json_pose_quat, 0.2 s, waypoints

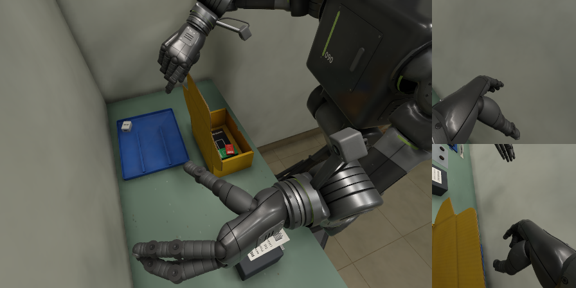R 466 -70 315, 41 -6 -91, 51 84 18, 35, tips 15 13 124, 15 81 125, 6 43 74, -10 40 66, -21 39 60. L 489 308 408, 84 -54 -6, -54 -84 0, 96, tips 15 12 123, 21 -106 124, 4 -106 125, -13 -107 122, -28 -104 102. Base. Camera 457 438 676, -12 -62 -77, -98 19 0
{"right": {"position": [0.466, -0.070, 0.315], "rotation": [0.212, 0.280, 0.936, 0.032], "gripper": 0.035, "thumb": [0.015, 0.013, 0.124], "index": [0.015, 0.081, 0.125], "middle": [0.006, 0.043, 0.074], "ring": [-0.010, 0.040, 0.066], "little": [-0.021, 0.039, 0.060]}, "left": {"position": [0.489, 0.308, 0.408], "rotation": [0.193, 0.699, -0.203, 0.658], "gripper": 0.096, "thumb": [0.015, 0.012, 0.123], "index": [0.021, -0.106, 0.124], "middle": [0.004, -0.106, 0.125], "ring": [-0.013, -0.107, 0.122], "little": [-0.028, -0.104, 0.102]}, "base": [0.000, 0.000, 0.000]}

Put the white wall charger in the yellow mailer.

{"right": {"position": [0.519, -0.095, 0.279], "rotation": [0.191, 0.383, 0.903, 0.031], "gripper": 0.034, "thumb": [0.015, 0.012, 0.124], "middle": [0.006, 0.044, 0.074]}, "left": {"position": [0.490, 0.308, 0.407]}}
